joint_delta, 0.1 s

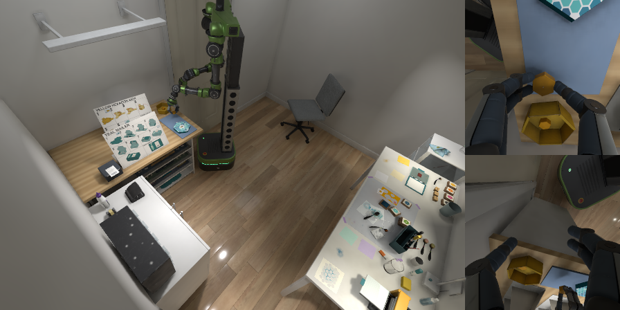R joints -34 -23 114 -39 -64 -107, 367 -104 962, 15 9 -98, -88 46 -9, 80, tips 0 -50 145, 12 48 147, -12 48 146. L joints -15 -8 99 -29 -67 -126, 445 166 934, -4 -3 -100, 84 54 -5, 29, tips 0 25 145, 12 -20 147, -12 -21 147. Torso joints 827. Base. Camera 256 1865 2278, -17 -63 -76, -99 14 10

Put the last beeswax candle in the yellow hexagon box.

R500500500500500500501t500500500i500500500m500500500 L458591422518507457485t500494498i500506498m500505499 B500500500
